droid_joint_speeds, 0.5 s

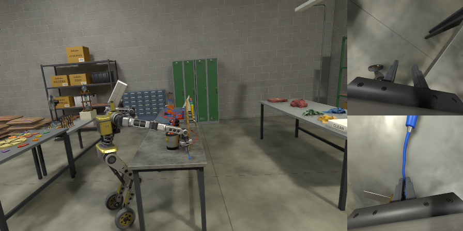R joints 77 50 -102 38 -77 64 -93, 532 -523 754, 10 -1 -99, -98 18 -10, 5. L joints 95 78 -99 117 -105 91 -66, 381 398 883, 7 25 -97, 97 -26 0, 37. Torso joints 351. Base. Camera -506 -1973 1500, 52 83 -21, 83 -55 -7

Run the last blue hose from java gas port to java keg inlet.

[0.22, 0.22, -0.01, 0.28, -0.08, 0.15, 0.09, 0.95, 0.00, 0.00, 0.00, 0.00, 0.00, 0.00, 0.00, 0.67, 0.000, 0.000, 0.000, 0.000]
